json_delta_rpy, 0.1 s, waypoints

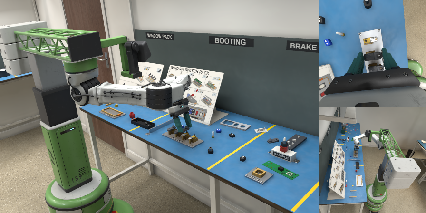R 548 380 924, 34 0 -94, -1 -100 0, 53. Base. Camera 1516 -553 1581, -72 59 -37, 66 75 -10

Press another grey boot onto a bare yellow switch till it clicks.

{"arm": {"position": {"x": 0.4, "y": 0.2, "z": -12.4}, "grip": 0.46}}
